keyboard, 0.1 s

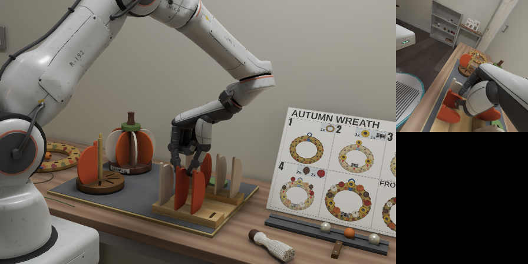R -12 429 1166, -14 98 -17, -86 -3 51, 3, tips 21 49 177, 22 85 178, 9 62 105, -14 57 94, -30 55 85. Base. Camera 1365, 1 27 96, 100 -5 0

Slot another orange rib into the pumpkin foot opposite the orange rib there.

> a1 f3 s1 x3
